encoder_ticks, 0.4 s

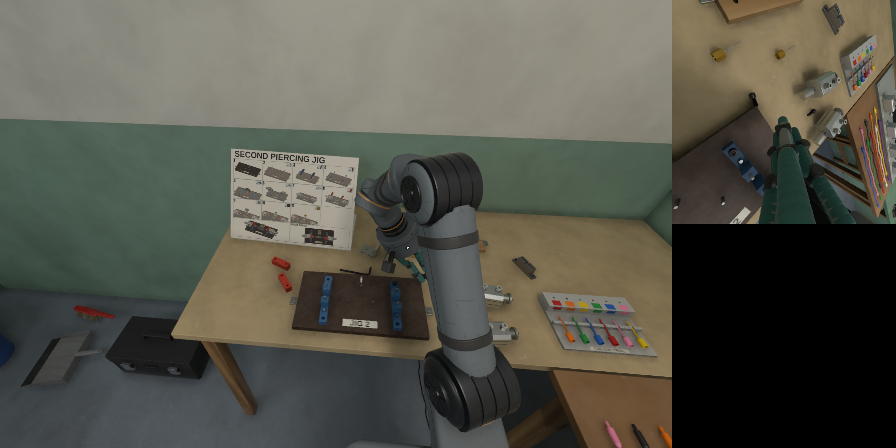R joints 1 -25 30 106 -54 73 8, 549 -20 86, 0 -53 -85, 27 -81 51, 16. Torso joints 669. Base. Camera 23 177 711, 75 7 -66, 9 -100 0
2065,1768,2387,3256,1432,2883,2137,16,669,0,0,2048

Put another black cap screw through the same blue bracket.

2111,1648,2113,3598,1518,2579,2624,0,669,0,0,2048
